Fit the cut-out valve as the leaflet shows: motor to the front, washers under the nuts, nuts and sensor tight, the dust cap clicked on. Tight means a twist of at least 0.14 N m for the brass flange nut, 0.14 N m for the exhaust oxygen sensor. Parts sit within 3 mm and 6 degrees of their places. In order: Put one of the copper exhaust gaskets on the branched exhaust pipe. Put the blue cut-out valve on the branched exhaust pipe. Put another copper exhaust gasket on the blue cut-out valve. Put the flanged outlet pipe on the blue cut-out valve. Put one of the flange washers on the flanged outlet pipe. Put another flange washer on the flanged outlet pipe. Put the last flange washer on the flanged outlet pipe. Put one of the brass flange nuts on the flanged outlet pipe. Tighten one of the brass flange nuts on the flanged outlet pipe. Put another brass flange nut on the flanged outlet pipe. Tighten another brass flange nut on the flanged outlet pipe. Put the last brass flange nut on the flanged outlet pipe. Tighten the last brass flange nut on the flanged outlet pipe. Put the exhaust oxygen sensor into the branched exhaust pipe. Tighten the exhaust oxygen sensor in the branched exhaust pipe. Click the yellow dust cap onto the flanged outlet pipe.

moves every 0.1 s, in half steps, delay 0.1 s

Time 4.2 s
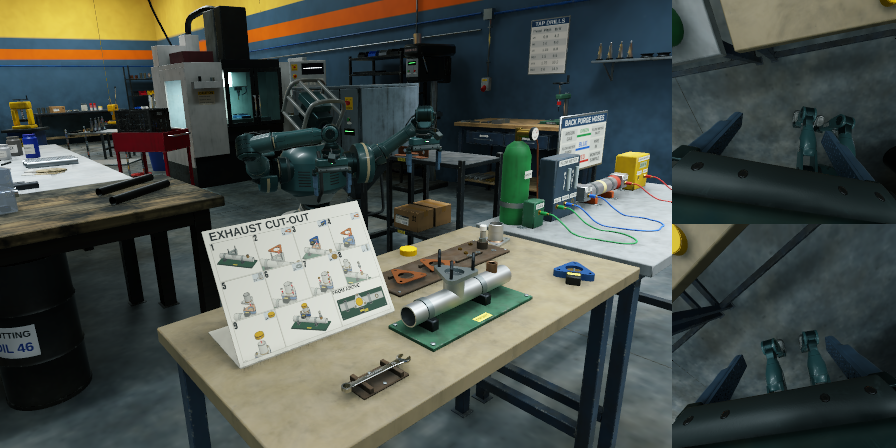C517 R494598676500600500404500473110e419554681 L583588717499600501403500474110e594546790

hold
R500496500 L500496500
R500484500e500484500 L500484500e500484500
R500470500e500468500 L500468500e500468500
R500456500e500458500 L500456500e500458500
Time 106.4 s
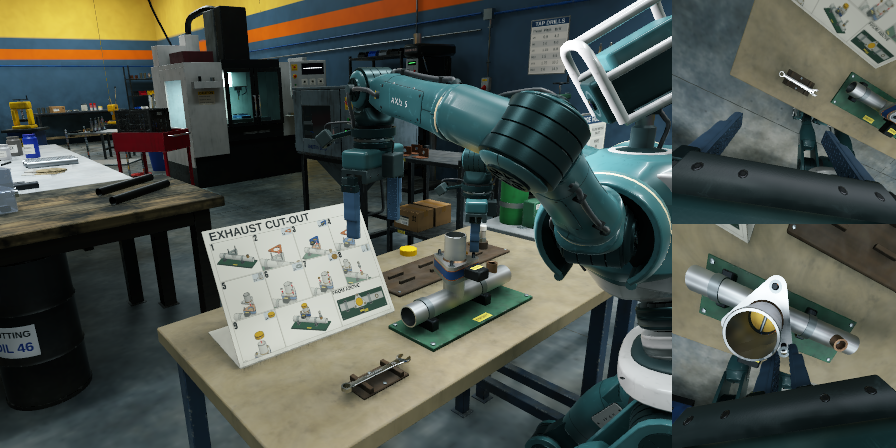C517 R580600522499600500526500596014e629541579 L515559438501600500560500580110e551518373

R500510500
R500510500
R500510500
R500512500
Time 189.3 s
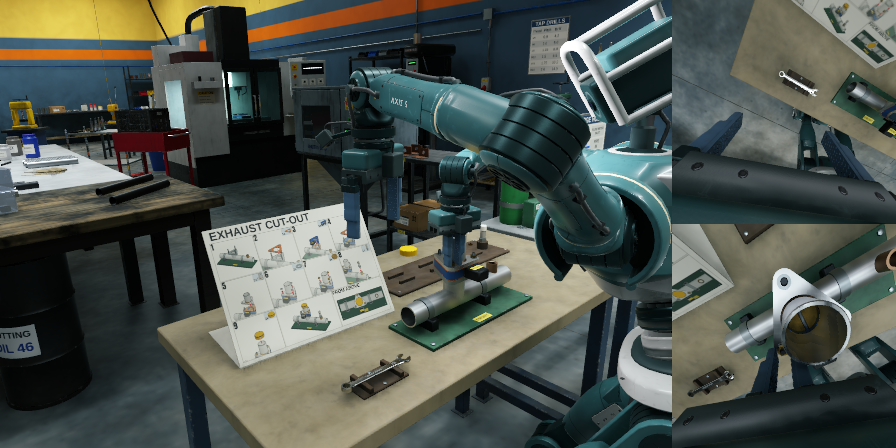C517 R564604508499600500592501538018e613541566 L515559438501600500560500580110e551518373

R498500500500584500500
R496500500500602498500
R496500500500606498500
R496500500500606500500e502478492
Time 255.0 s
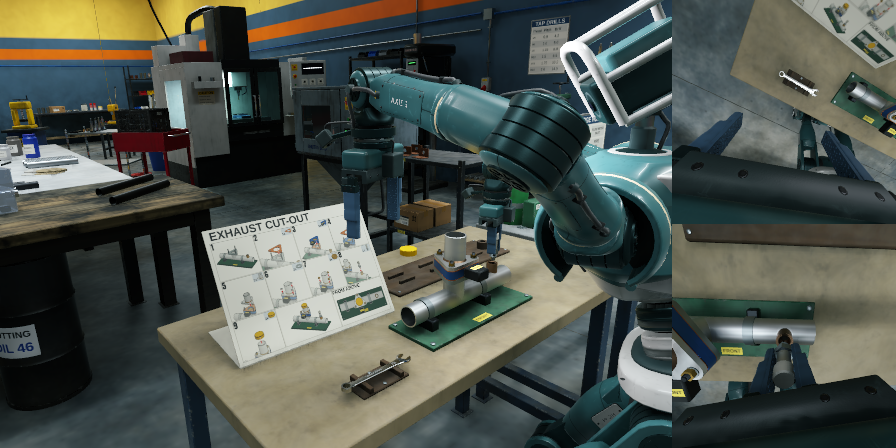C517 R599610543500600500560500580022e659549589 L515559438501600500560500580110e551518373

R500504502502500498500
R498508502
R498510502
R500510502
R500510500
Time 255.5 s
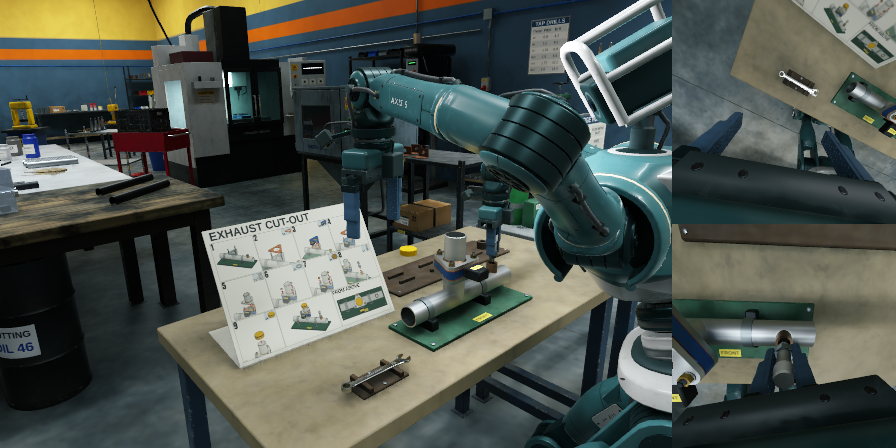C517 R598611544501600501560499580022e658550589 L515559438501600500560500580110e551518373

R500510500
R500510500
R500508500
R500508500e500494500
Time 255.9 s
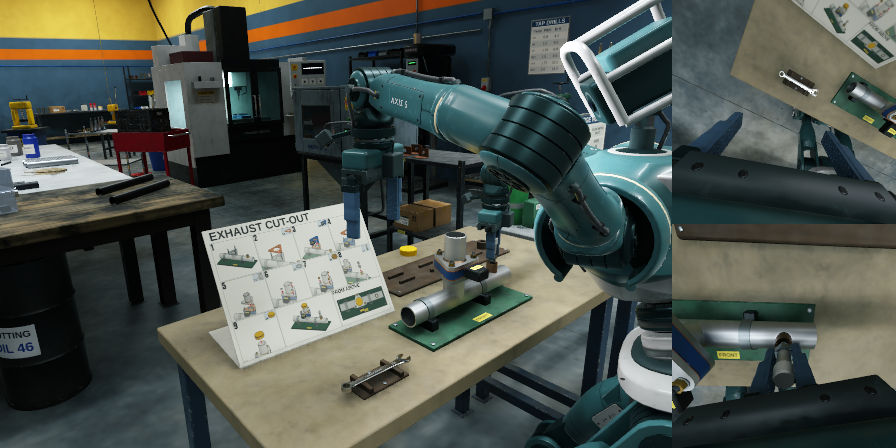C517 R598613544501600501560499580022e658551589 L515559438501600500560500580110e551518373

R500506500e500496500
R500502500
hold
hold
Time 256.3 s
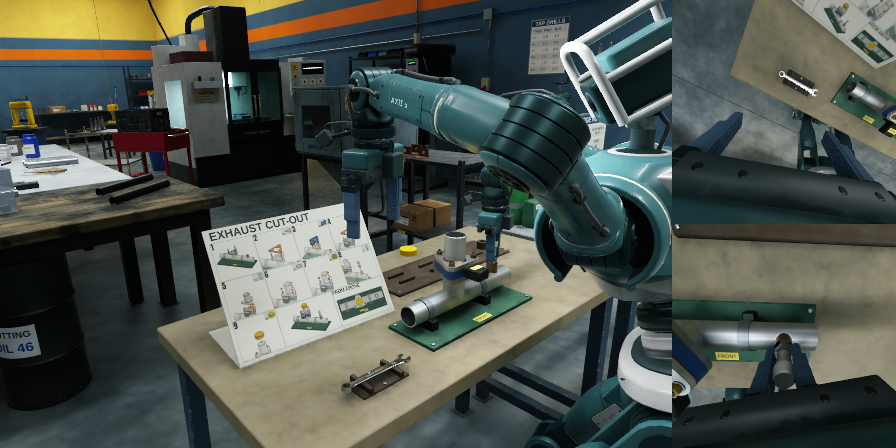C517 R598615544501600501560499580022e658551589 L515559438501600500560500580110e551518373

hold
hold
hold
R500500500
hold
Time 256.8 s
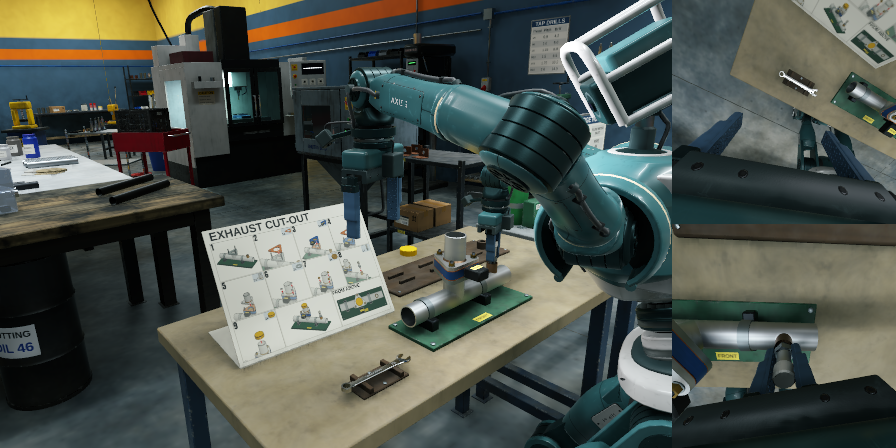C517 R598615544500600500560500580022e658551589 L515559438501600500560500580110e551518373

hold
R500500500502544500500
R500500500502588500500
R498500500504606500500
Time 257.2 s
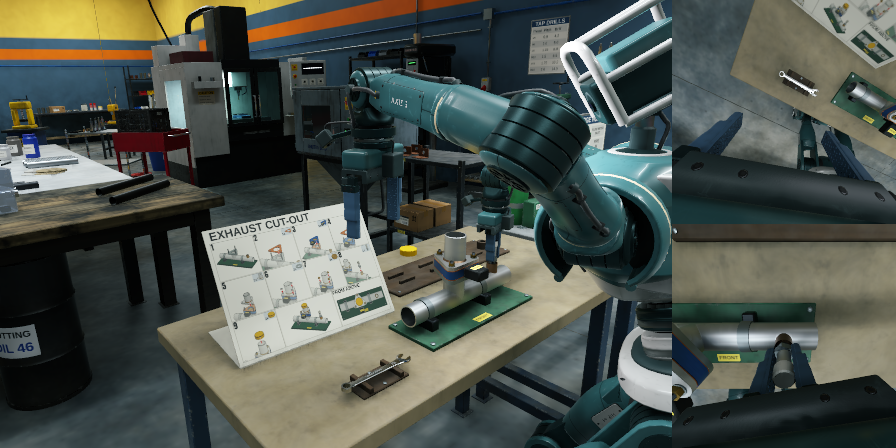C517 R598615544500600500562500578022e658551589 L515559438501600500560500580110e551518373

R498500500504608500500e492494498
R498500500504608500500
R498500500502608500500
R498500500502608500500e492494496
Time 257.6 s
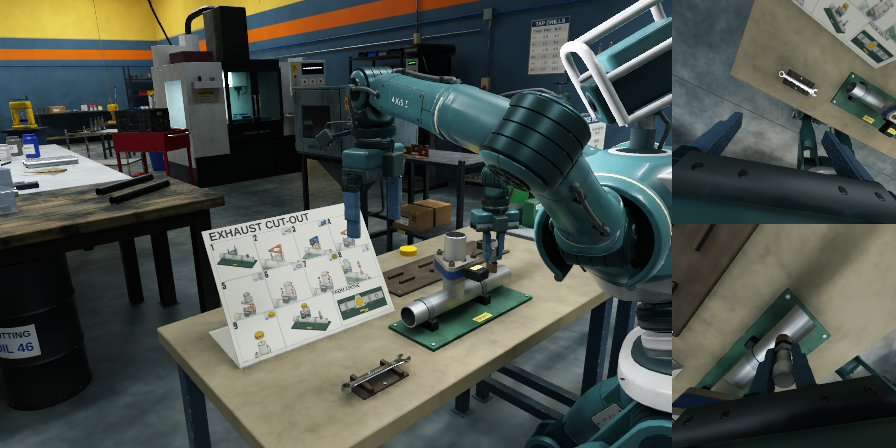C517 R598615544500600500600500502022e658551589 L515559438501600500561500580110e551518373

R498500500502610500500
R498500500502610498500
R496500502502608498500e492492498
R496500502502608498500
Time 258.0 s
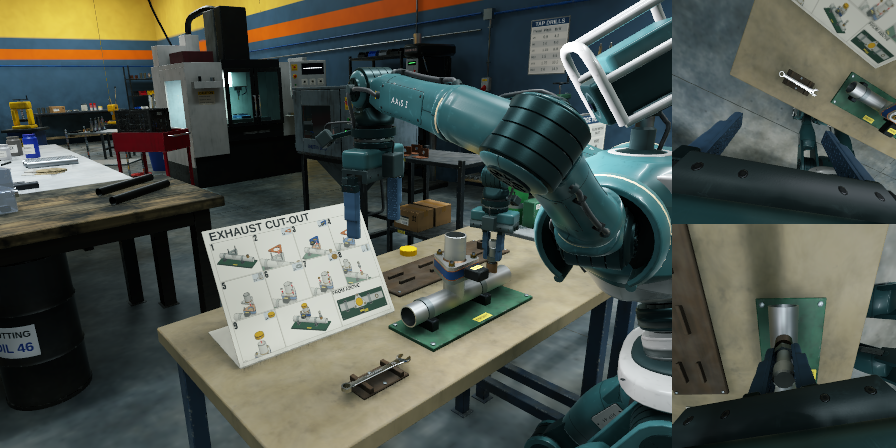C517 R598615544500600500571500429022e658551589 L515559438501600500560500580110e551518373

R496500502502608498500
R498500502502608500500
R498500502502608500500e496494498
R498500504502610500500
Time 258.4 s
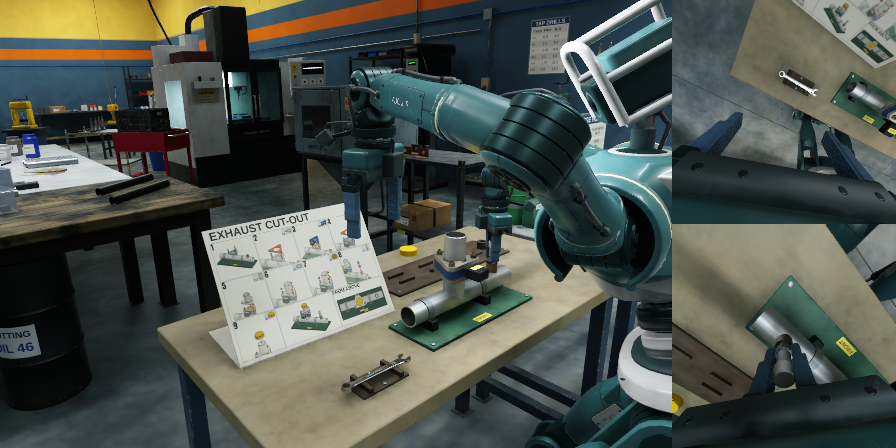C517 R598615544500600500499500400022e658550589 L515559438501600500560500580110e551518373

R498500504502608500500
R498500504502608500500
R498500504502610500500e500492500
R498500504502610500500
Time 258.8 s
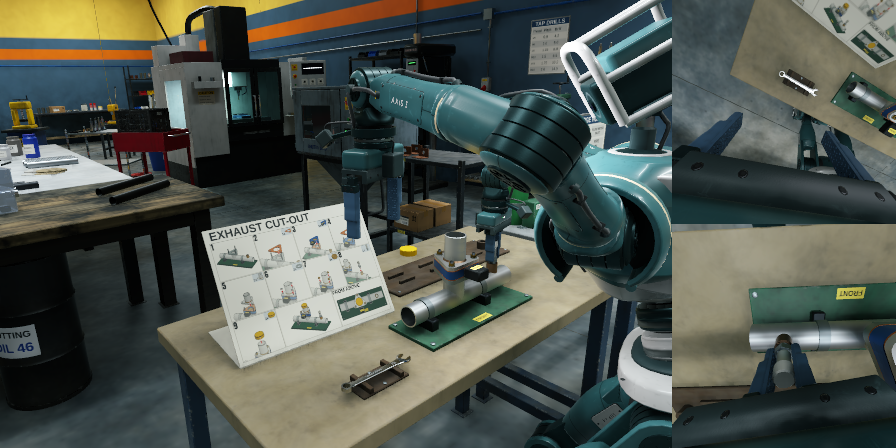C517 R598615544500600500427500431022e658550589 L515559438501600500560500580110e551518373

R500500504502608500500
R500500504502608498500
R500500504502602498500e496490498
R500500504502564498500
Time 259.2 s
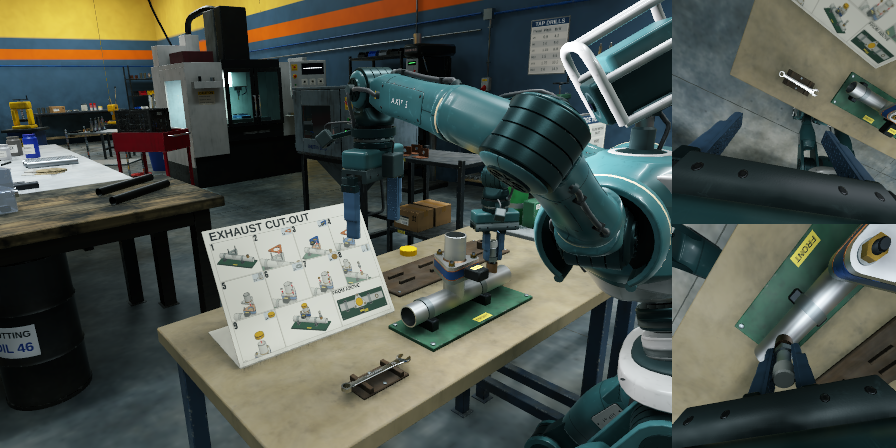C517 R598615544500600500400500504022e658549589 L515559438501600500560500580110e551518373

R500500504502516498510
R500500504502460498508
R500500502500416498500
R500500500500394498500
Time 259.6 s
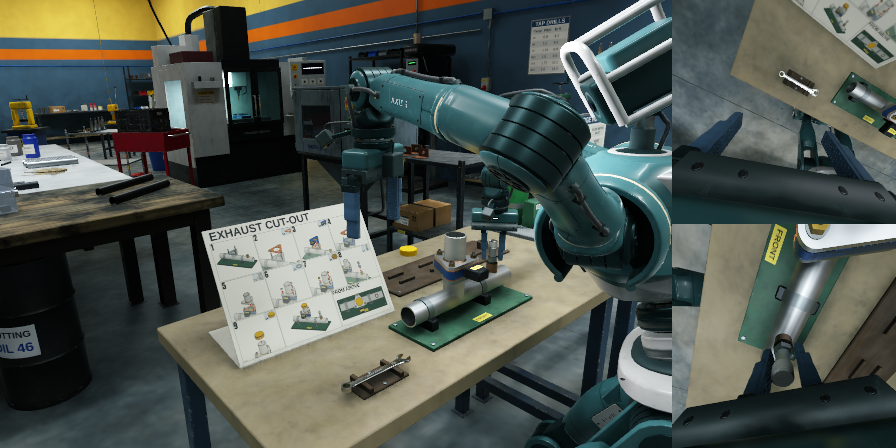C517 R598615545500600500404500527030e658548589 L515559438501600500560500580110e551518374

R498500500500390500500
R498500500500392500500e496498498
R500500500498392500500
R500500498498390500500
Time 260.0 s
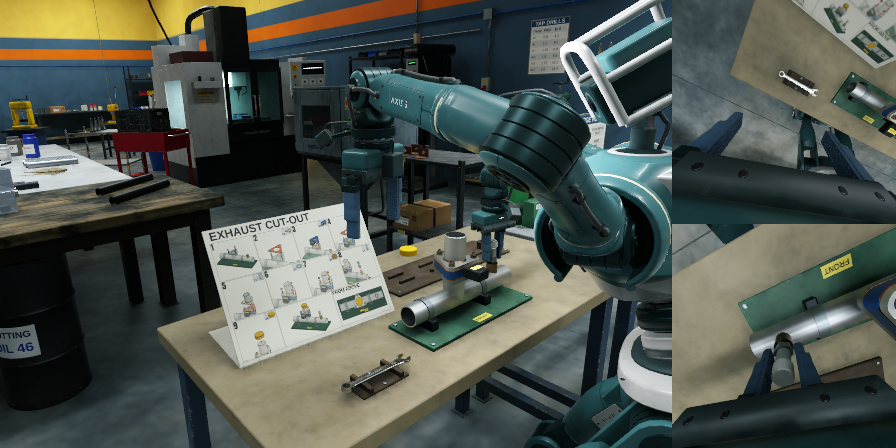C517 R598615545500600501417501444030e658549589 L515559438501600500560500580110e551518373

R500500498500392500500
R498500498500392500500e494498498
R498500500500390498500
R500500500500390500500
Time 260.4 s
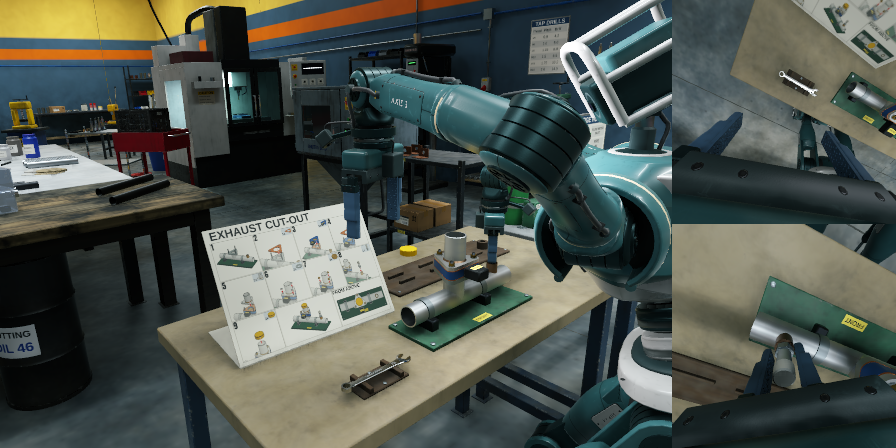C517 R598615544500600500482500402030e658550589 L515559438501600500560500580110e551518373

R502500498498392500500
R500500498498392500500e500500500
R500500500500392498500
R500500500500392500500
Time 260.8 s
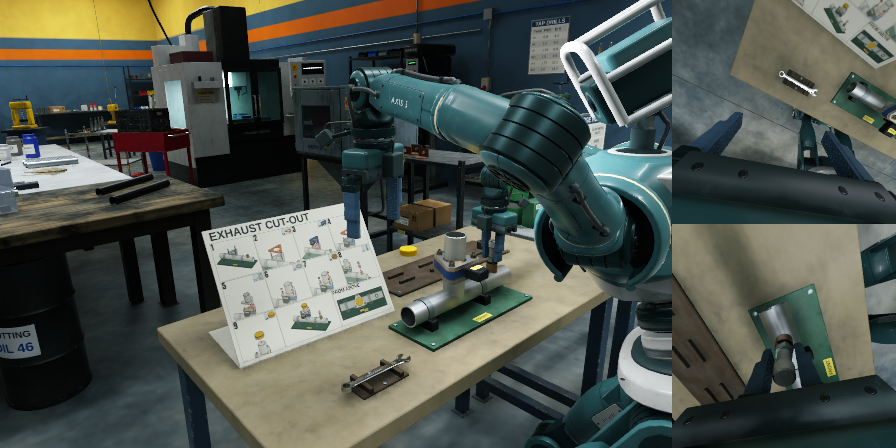C517 R598615544500600500559500419030e658550589 L515559438501600500561500580110e551518373

R502500500498392500500
R502500500500390500500e502500500
R502500500500390500500
R500500500500392498500
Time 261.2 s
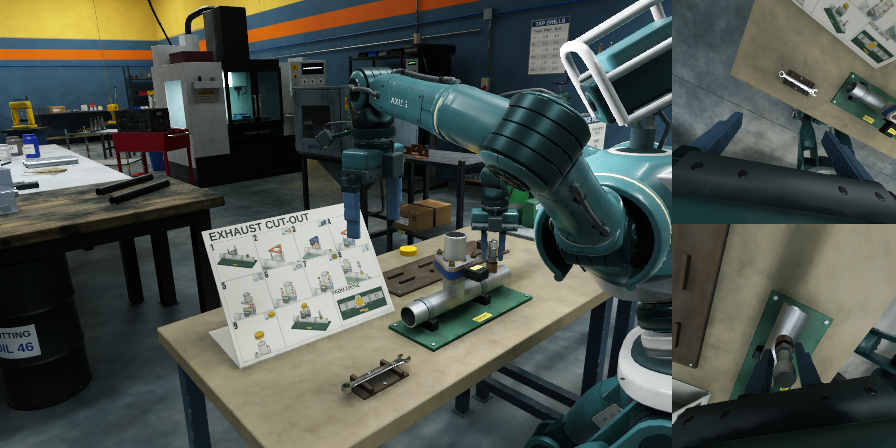C517 R598615544500600501599500487030e658551589 L515559438501600500560500580110e551518373

R502502500500392498500e502500502
R500500500498392500500
R500498500498392500500
R502500500500390498500
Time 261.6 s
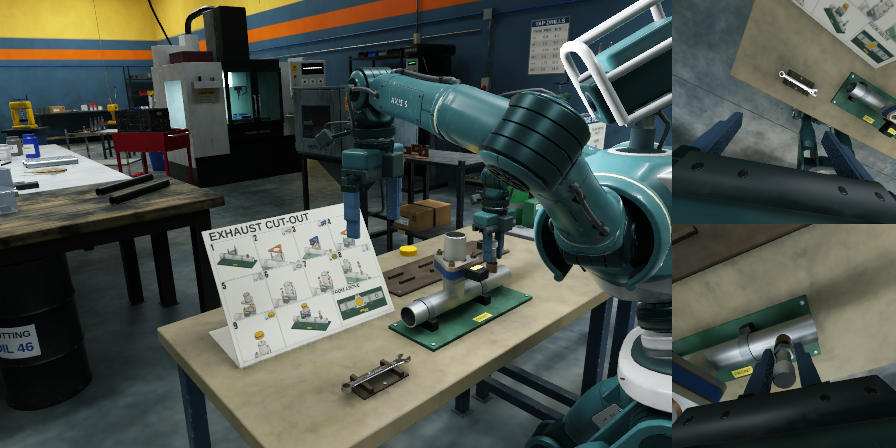C517 R598615544500600501578500562030e658551589 L515559438501600500560500580110e551518373

R502500500500390500500e502498500
R500500500498392500500
R500500502500400500500
R500500502500436500500
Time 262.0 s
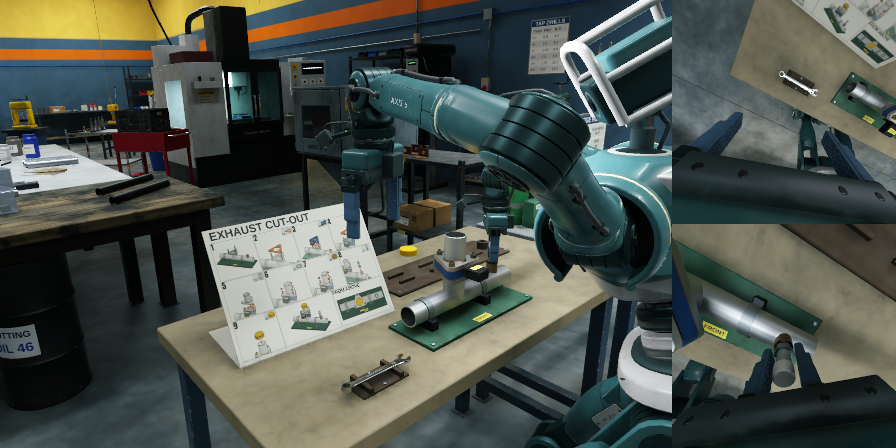C517 R599615544500600500509500600030e658551589 L515559438501600500560500580110e551518373

R500500500500476498500
hold
R500500500500500500500
hold
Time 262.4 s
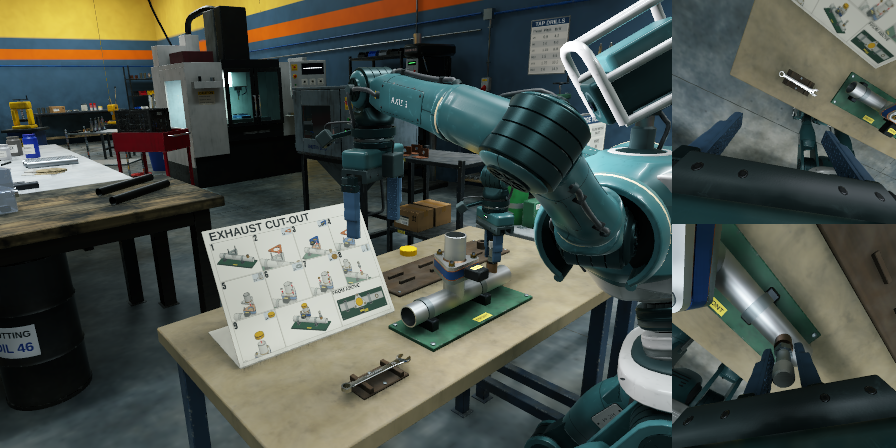C517 R599615544501600500481500598030e658552589 L515559438501600500560500580110e551518373

R500502500500508500489
R500502500500546500500
R500500500500586500500e502492500
R500500500500606500500
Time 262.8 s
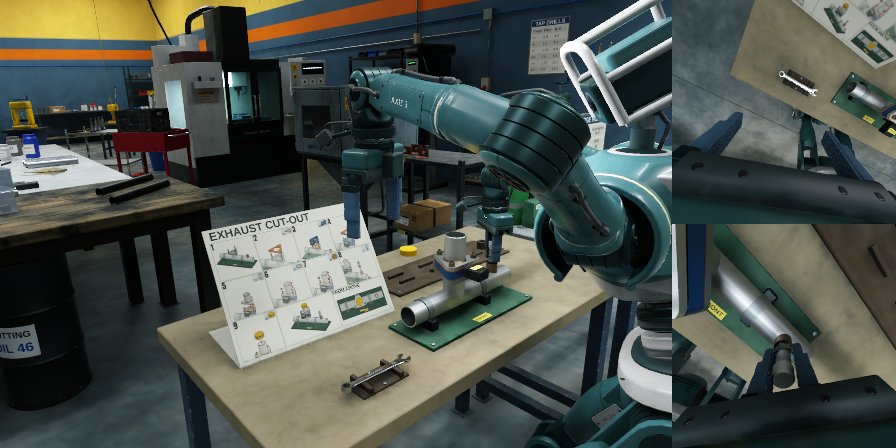C517 R599615544500600500494500600022e658552589 L515559438501600500560500580110e551518373

R500500500502608500500
R500500500502608500500
R498500500502608500500e498496500
R498500500502610500500
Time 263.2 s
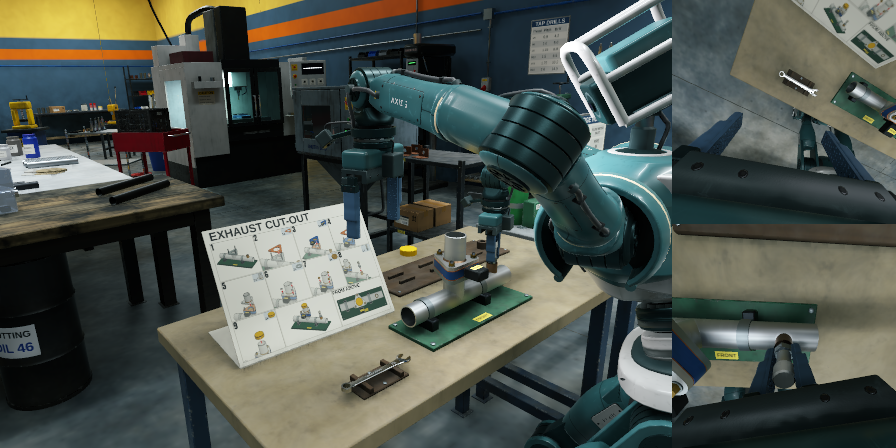C517 R599615544500600500567500575022e658552589 L515559438501600500560500580110e551518373

R498500500502610500500
R498500500502608500500e496492498
R498500502502608500500
R498500502502610500500
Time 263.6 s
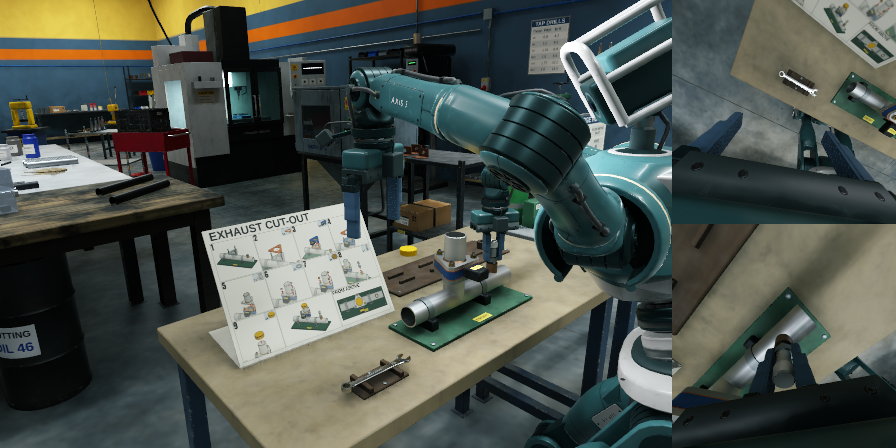C517 R598615544500600499600500503022e658551589 L515559438501600500560500580110e551518374

R498500502502610498500
R498500502502608498500
R498500502502608498500e494490498
R498500502502610498500
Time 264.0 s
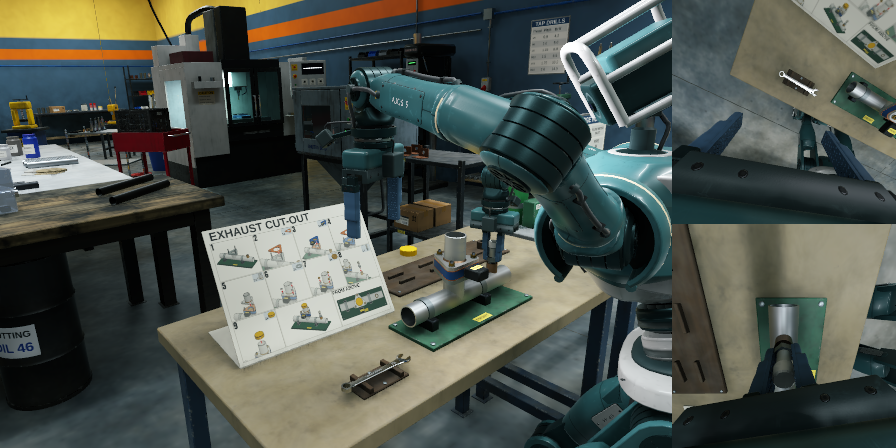C517 R598615544499600500572500430022e659551589 L515559438501600500560500580110e551518374

R498500502502610498500
R498500504502608498500
R498500504500608498500e496494498
R498500504500610498500
